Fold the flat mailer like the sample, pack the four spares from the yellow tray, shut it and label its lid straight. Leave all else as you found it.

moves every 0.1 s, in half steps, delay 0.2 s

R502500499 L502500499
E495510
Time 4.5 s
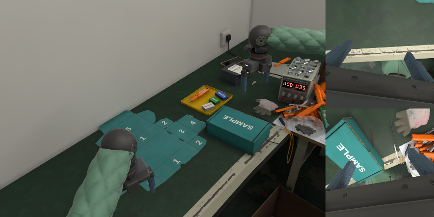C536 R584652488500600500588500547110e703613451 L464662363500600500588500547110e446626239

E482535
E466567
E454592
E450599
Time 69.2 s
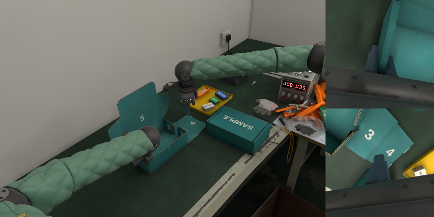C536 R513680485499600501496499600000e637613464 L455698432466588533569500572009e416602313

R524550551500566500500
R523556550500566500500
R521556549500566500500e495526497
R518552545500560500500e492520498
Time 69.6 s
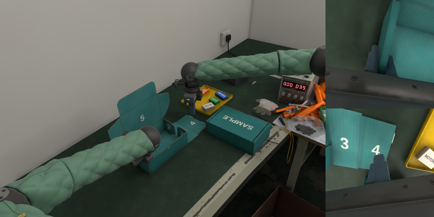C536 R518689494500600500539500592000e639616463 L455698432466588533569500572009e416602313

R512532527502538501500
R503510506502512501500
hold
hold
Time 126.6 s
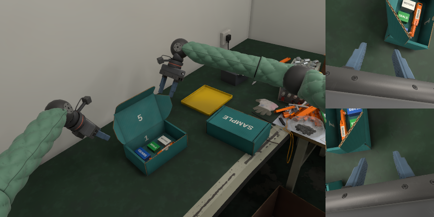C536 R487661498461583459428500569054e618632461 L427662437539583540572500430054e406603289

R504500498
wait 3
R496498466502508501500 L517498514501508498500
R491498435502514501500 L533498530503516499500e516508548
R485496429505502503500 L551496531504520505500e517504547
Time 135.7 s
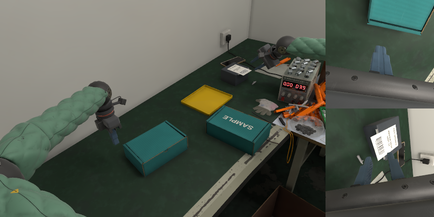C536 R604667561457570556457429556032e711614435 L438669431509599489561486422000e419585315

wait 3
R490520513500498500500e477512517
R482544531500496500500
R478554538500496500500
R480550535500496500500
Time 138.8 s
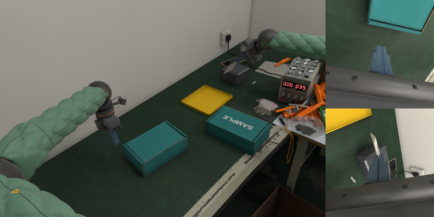C536 R578655554455571555455429555000e699617443 L438669431509599489561486422000e419585315

R424500420
R424502420
R425502421
R424502420500500500500e459516520
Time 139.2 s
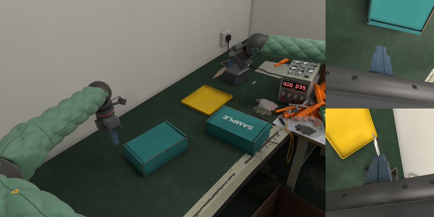C536 R560653535455571555455429555000e695620445 L438669431509599489561486422000e419585315

R425500421
R422500419
R424502420
R423502417
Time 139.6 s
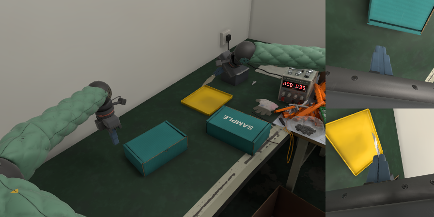C536 R546653520455571555455429555000e689622448 L438669431509599489561486422000e419585315

R425502418
R424502420500502500500
R422500419e425524522
R427500422e425522519
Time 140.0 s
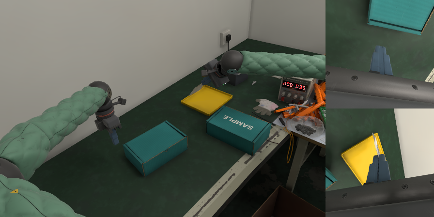C536 R527654501456571555456429555000e673630453 L438669431509599489561486422000e419585315

R425500421e421524517
R424504420e415526516
R424502420
R425500421
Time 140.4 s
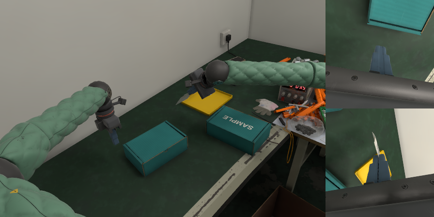C536 R512654486456571555456429555000e661633456 L438669431509599489561486422000e419584315

R427500422
R425502421
R424502420500502500500
R423502417e395516498
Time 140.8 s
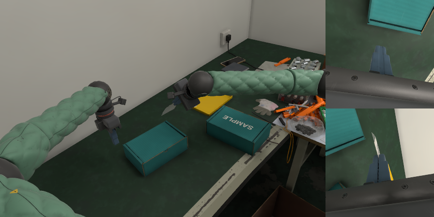C536 R494654467456571555456429555000e637640459 L438669431509599489561486422000e419584315

R425502418
R431500427
R458500453
R487500483
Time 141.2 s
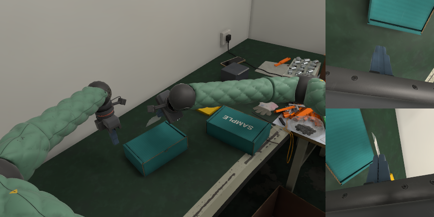C536 R477655450457571556456429556000e615643457 L438669431509599489561486422000e419584315

hold
hold
hold
hold
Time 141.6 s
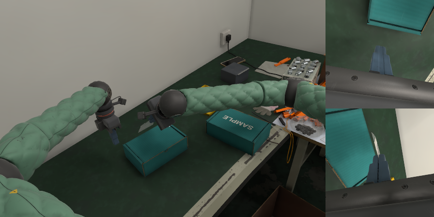C536 R474655446457571556457429556000e613643457 L438669431509599489561486422000e419584315

hold
R503502499
hold
hold
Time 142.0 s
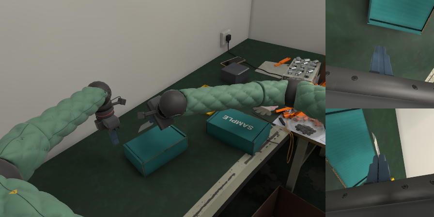C536 R474655446456571556456429556000e613643457 L438669431509599489561486422000e419584315

hold
R505522496
R509546492 L506502501
R514550483 L532508520
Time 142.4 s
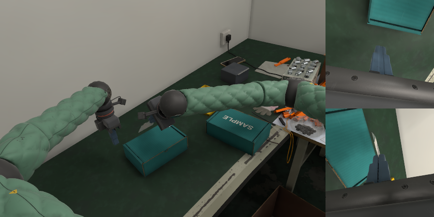C536 R474657446457571556456429556000e614644457 L438669431509599489561486422000e419584315

R519546474 L561512542
R521544475 L574514551e540516567
R518548476 L575514554e546512570
R514550480 L574512551e547514568
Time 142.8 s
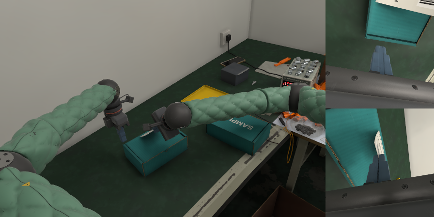C536 R478668442456571556456429556000e617650455 L449671439509599489561486422000e424587324

R509550484 L575518550e546520561
R505532491 L567534545e545528558
L553546537e540536550
L529540519
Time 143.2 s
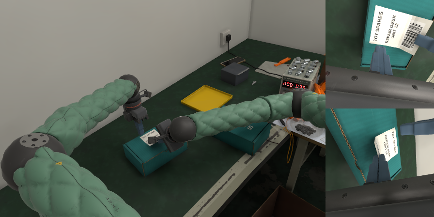C536 R480677439456571556456429556000e620655453 L465676451509599489561486422000e434590337

R499500497500500500514 L510530503
L499512497502500501500
hold
hold
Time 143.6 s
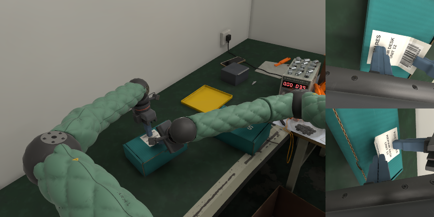C536 R480677439456571556456429556000e620655453 L469682453509599489561486422000e436593341

R502498497500500500508
R504492493
R511488485
R526490466
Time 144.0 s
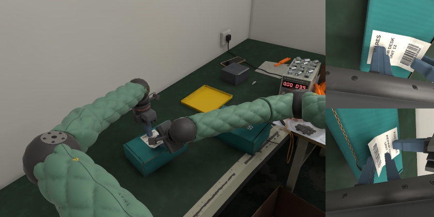C536 R480677439456571556456429556022e620655453 L469682453509599489561486422000e437593341

R542490450e518498501 L500506496
R562476464 L512494484
R578460489500500500540 L522484469
R586454510500500500540 L526496462
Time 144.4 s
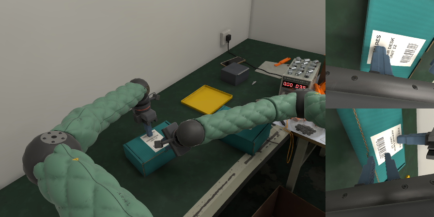C536 R489673431456571556457429556022e625653454 L470681452509599489561486422000e436593340

R584454527500500500540 L525512464
R578462542501500498540 L516518477
R573466553501502498521 L506508490
R573470558 L513494482e499490497
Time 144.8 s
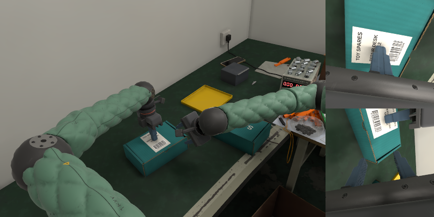C536 R507664437456571556456429555063e644646456 L474682446508599490561487422000e433592337

R573468558500500500500e598450493 L523482467
R573466558e600446490 L527494460
R564468553 L524516465
R540484532 L512522479
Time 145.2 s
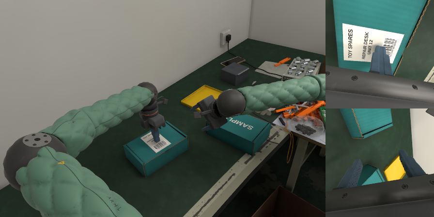C536 R521658448457571556457429556077e660638455 L478680442508599490561487422000e432589335

R513496510 L502512492
hold
hold
hold
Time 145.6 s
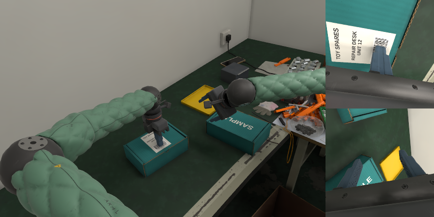C536 R528655454457571556456429556077e673632453 L480682439508599490561487422000e430589333

hold
hold
hold
R498498496
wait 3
L497466489
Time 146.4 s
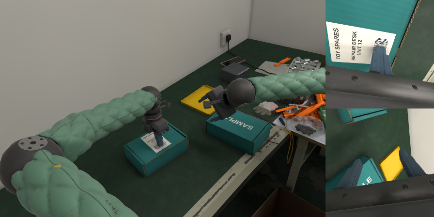C536 R528655454457571556456429556077e672632453 L480682439508599490561487422000e430589333

L489428480498500499540
L468422459500500500540e475454458
L452446438500500500540
L443458426500500500540
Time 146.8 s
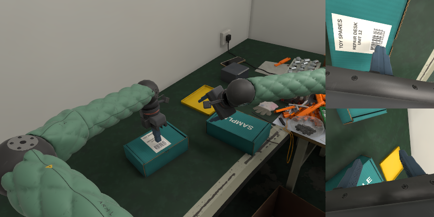C536 R528655454457571556456429556077e672632453 L477671434508599490561487422014e427583327

L441470425498500499540e457486425
L439472424498500499522e461480423
L437472421e463480419
L437472421
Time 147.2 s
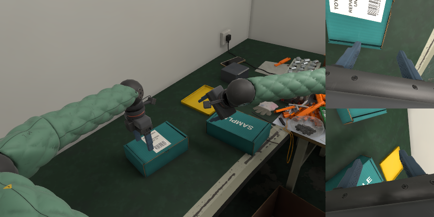C536 R528655454457571556456429556077e673632453 L464663419509599489561486422076e417577310

L445476427
L467486456
L490496485
hold
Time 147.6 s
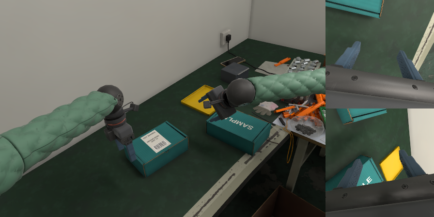C536 R528654454457571556456429556077e673632453 L453658404509599490561486422076e411575294

hold
hold
hold
hold
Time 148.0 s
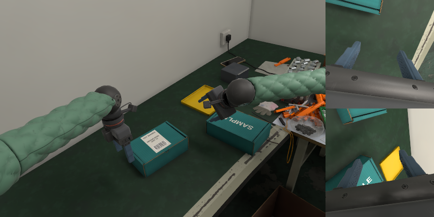C536 R528655454457571556456429556077e672632453 L453658404509599489561486422076e411575293

hold
hold
hold
hold
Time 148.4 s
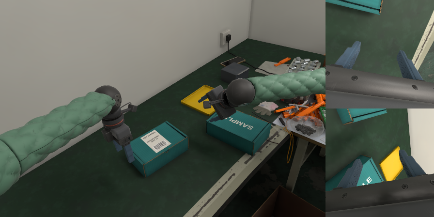C536 R528655454457571556456429556077e672632453 L453658404509599489561486422076e411575294

hold
hold
hold
hold
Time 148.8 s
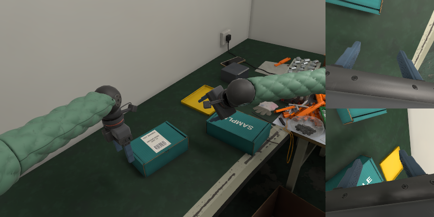C536 R528655454457571556456429556077e672632453 L453658404509599489561486422076e411575294

done
